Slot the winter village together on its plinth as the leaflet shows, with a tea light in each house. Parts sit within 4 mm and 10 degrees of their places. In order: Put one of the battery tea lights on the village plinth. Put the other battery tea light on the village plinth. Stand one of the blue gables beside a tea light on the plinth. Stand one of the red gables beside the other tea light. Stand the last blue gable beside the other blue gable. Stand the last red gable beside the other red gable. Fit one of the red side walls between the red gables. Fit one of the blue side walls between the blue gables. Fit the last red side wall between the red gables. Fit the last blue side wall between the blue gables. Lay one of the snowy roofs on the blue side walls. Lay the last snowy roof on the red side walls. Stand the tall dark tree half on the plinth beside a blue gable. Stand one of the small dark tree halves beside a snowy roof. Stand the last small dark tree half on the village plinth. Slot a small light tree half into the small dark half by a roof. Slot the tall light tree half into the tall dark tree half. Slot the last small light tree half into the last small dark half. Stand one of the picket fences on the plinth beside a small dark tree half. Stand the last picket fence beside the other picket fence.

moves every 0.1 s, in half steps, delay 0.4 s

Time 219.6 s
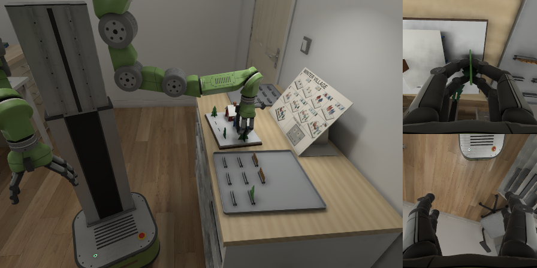C534 R395628366500600500588500547126t518426647i518574647m482574647r482426647e347593419 L554648475499600498521498402001t519509646i518492647m482492646r482506646e478589470

Lm500490501
hold
Li500499500
hold
L498496501
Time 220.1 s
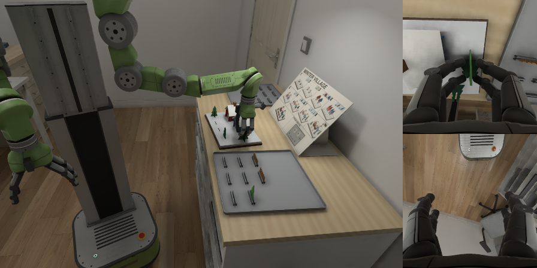C534 R395628366500600500588500547126t518426647i518574647m482574647r482426647e347593419 L554648475499600498521498402023t519520646i518482646m482483646r482516646e478589470

L498492501
L498472501
L497448499
L497422495500498500500
L496410486501494502500
